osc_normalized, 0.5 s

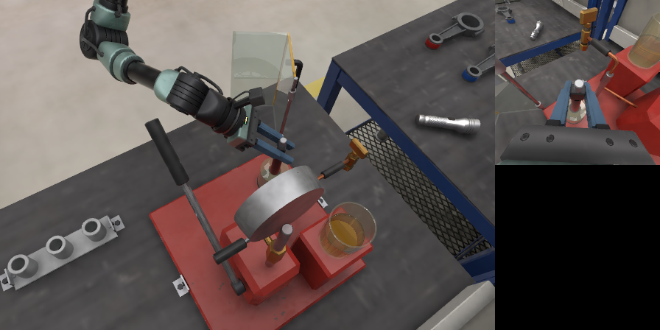R 527 40 170, 53 63 -57, 76 -65 0, 24. Camera 777 -267 798, -37 31 -88, 54 84 7

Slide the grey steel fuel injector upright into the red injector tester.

[-0.003, 0.003, -0.286, 0.000, 0.000, 0.000, 0.99]
